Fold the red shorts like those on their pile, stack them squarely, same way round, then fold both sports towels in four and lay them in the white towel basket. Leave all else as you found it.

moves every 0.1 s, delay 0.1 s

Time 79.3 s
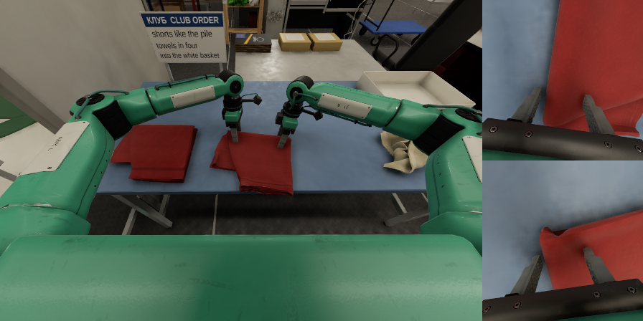C555 R543627362488598486486485402064e623567314 L498627369508598483484485403064e413568330 E500555

R500499499
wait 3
L499500499
R499501499 L499501498
R499502499 L500502498
R499502499 L500502499
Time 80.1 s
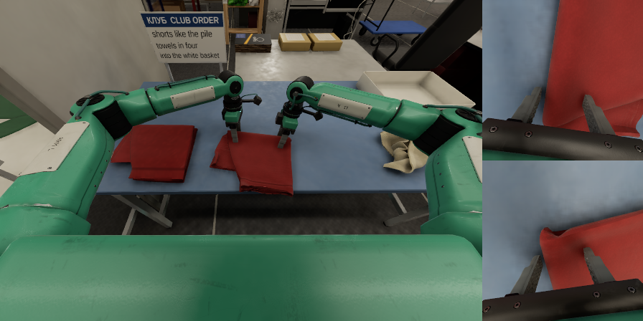C555 R543628362488598486486485402064e623567314 L498627369508598483484485403064e412569330 E500555

R499502499 L500502499
R499502499 L500502498
R499502499 L500502498
R499502499 L499502499
R499502498 L499502499
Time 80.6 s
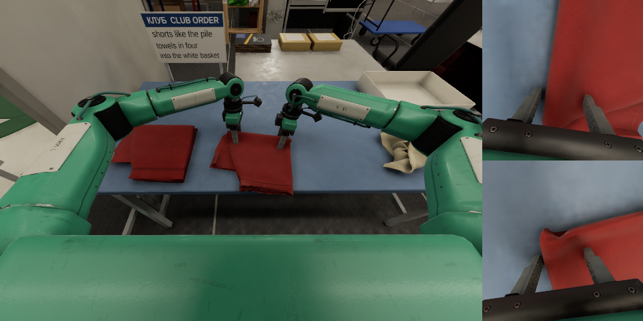C555 R543629362488598486486485402064e623568314 L498629369508598483484485403064e413570330 E500555

R499502498 L500502498
L500503498
hold
hold
R499502498499500500493 L499502498498500500494
R499502496 L499502497
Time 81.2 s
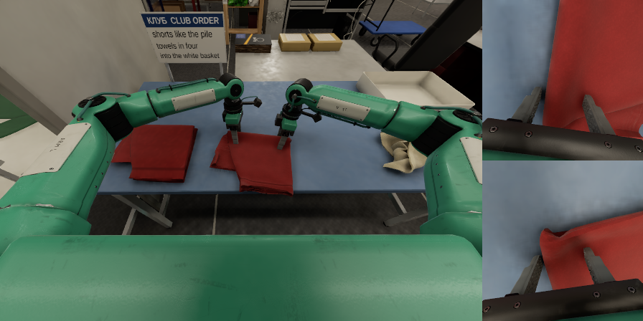C555 R543629363488598487486486402064e623568315 L498629369508598484484486402064e413570331 E500555

R499501495498500501492 L499502495498500500487
R499501494497500501500 L499502494497501500500
R499501495496500501490 L499501495496501500492
R499501495496499500490 L499501494496500501500
R498501495496499500494 L499501494496500501492
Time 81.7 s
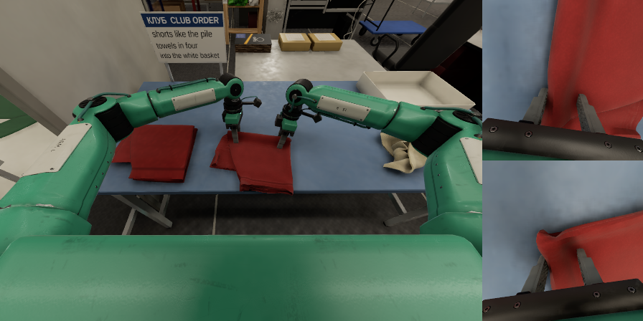C555 R543629361487598484486483402043e623568314 L498629368508598481483482403044e413570330 E500555

R498501494 L499501494
R499501494498500501492 L499501495497501500494
R499501494498500501500 L499501495
R499500495499500500494 L499501495499500500492
R499501495 L498501495
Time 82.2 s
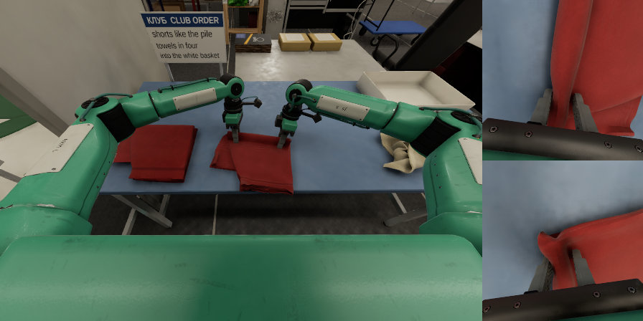C555 R542629360487597480487479403031e623569314 L498629366507597476483478404032e414571331 E500555

R499501495500500500492 L498501495500500500493
R499501496 L499501495
R499501496500500500491 L499502496500500500490
R500501495 L499502496500500500490
R500502495500500500493 L498502496500500500492
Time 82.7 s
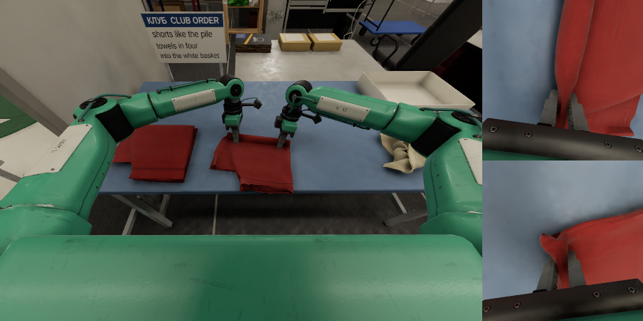C555 R542629358487597480487479403015e623569314 L498629365507597476483478404015e413571330 E500555

R499501495 L498502495
R499501495499500500494 L498502495500500500494
R500501495499500499494 L499502495500500500494
R500502496500500499494 L499502496500500500494
hold
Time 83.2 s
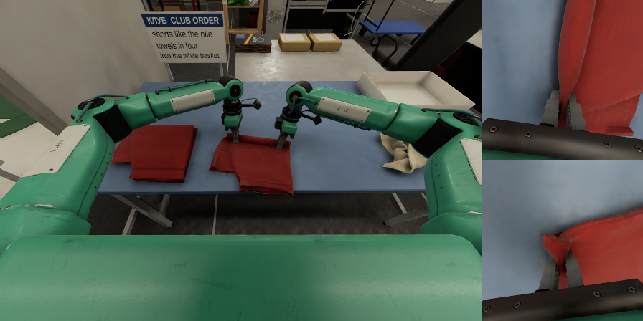C555 R542629356487597480487478403011e624569314 L497629363507597476483478404011e412571330 E500555

R500501498
L499502499
hold
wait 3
R500498497 L499498497501500500500
R500494496501500500500 L498494496
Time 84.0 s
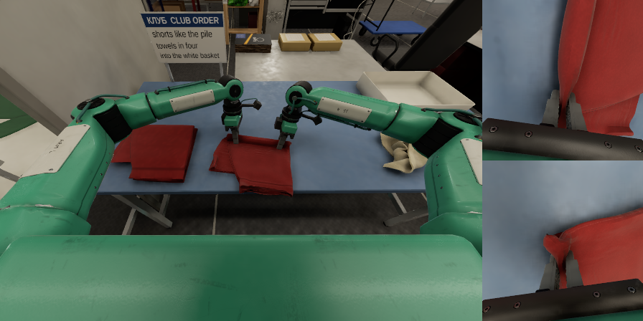C555 R542629356487597480487478403010e624569314 L497629363507597476483478404011e411571330 E500555

R500490496 L498490495501500500500
R500488495501500500500 L498488495502499500500
R499486495502500500500 L498486495
R499484495 L498485494502500500500
R499482494502499499500 L498483493502500500500
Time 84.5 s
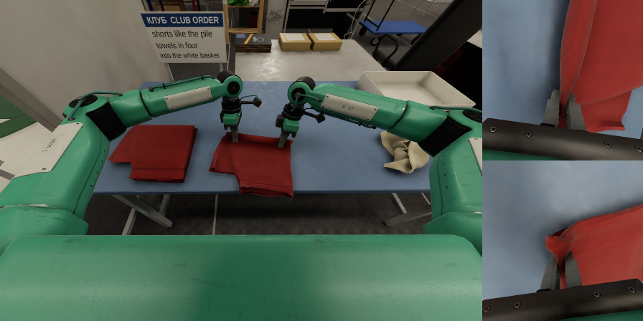C555 R541623354487598483487481403009e625567313 L497623361507597479484480403010e409569329 E500555

R498481494 L498481492502499500500
R498479493502500500500 L498479492502499499500
R498478492503500500500 L498478491503499499500
R497475490503499500500 L497476489503499500500
R497474489502499499500 L496474487503499500500e491485498
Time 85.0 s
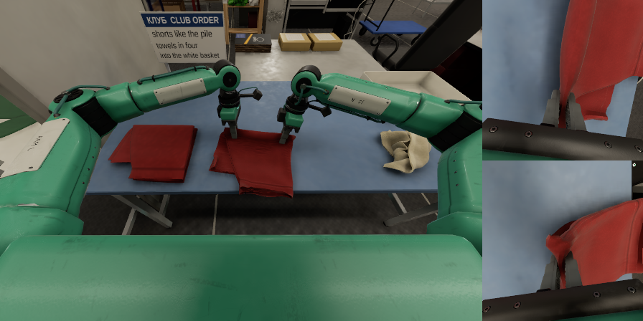C555 R540613351488598486488485402008e627562312 L496613357508598484485485402010e405564329 E500555

R496471488502499499500 L496471486503498500500
R496470487503499500500 L495470484503498500500
R495469486503499500500 L495469482503498500500
R495469486503498500500 L494470482502498499500
R494469486503498499500 L494469483503498499500
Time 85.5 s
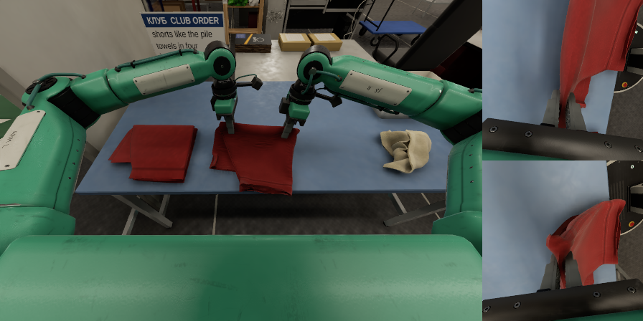C555 R538598345488599491490490401008e628556312 L494598349509599490488491401010e400557328 E500555

R494470487503499499500 L493470484503498500500
R493470489503499500500e496483502 L493469486503498500500e494482497
R494470491502498500500 L493470487502498500500e493483496
R494472492502498500500 L493472488502498500500e494484496
R494474492502498500500 L493474490501498500500e494486496
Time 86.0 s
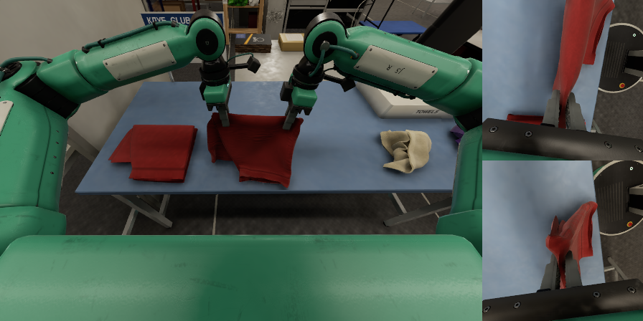C555 R535583340489599496493495400008e627547313 L491583342510599495492496400010e396548325 E500555

R494475493501498500500 L494476491501498500500
R494478494501498500500 L494478492501498500500
R495479495 L494480492501498500500
R495481495501499500500 L495481493501498500500
R496483495501499500500 L496483494
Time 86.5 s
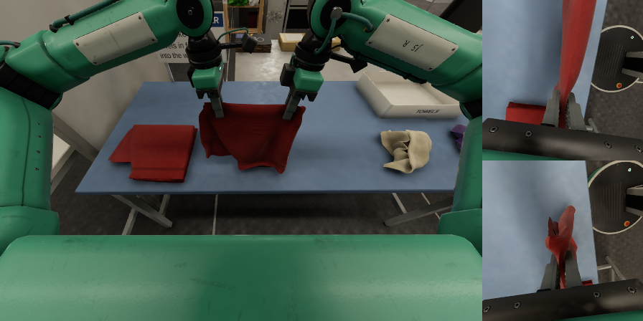C555 R533571337489599498495498400008e624541314 L488571338510599498496498400010e393541323 E500555

R496485496501498500500 L496484495501499500500
R496487497 L496486496501499500500
R496487497501499500500 L496488496501499500500
R497488497 L496489496501499500500
R497490498501499500500 L497490496
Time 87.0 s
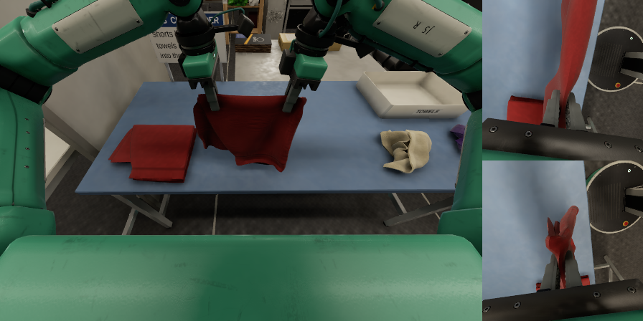C555 R530564336489599500498499400008e622537315 L486565336510599499497500400010e392537322 E500555

R498494498 L498493497500499500500
hold
R500498499
hold
hold
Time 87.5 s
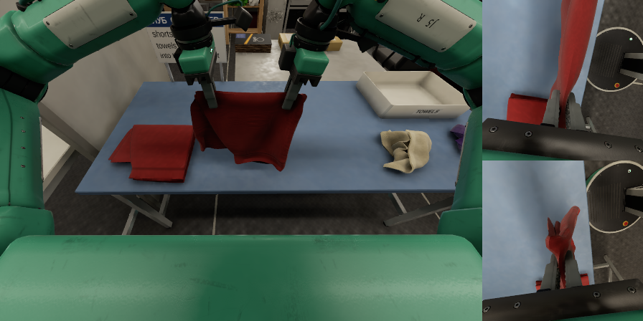C555 R530562335489599500499500400008e621536315 L485562336510599500498500400010e391536321 E500555

hold
hold
hold
hold
hold
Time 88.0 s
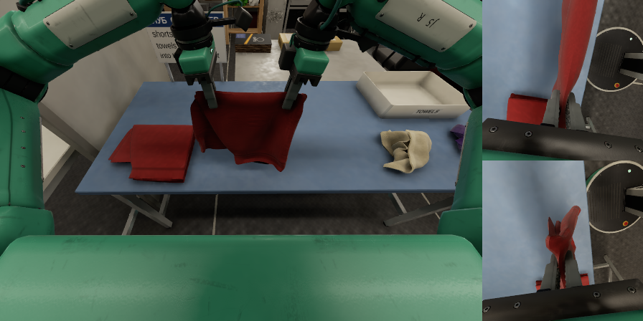C555 R530562335489599500499500400008e621536315 L485563336510599500498500400010e391536321 E500555

hold
hold
hold
hold
hold
